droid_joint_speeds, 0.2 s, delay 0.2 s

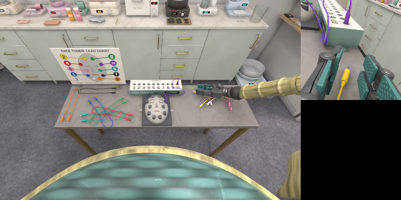R joints 94 51 30 83 47 -48 31, 784 -347 49, 42 85 -32, 90 -44 -1, 36. Torso joints 788. Base. Camera 125 -1 808, 60 0 -80, 0 -100 0

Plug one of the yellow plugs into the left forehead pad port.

[-0.07, 0.03, 0.07, 0.02, 0.11, 0.06, -0.09, 0.77, 0.000, 0.000, 0.000, 0.00]
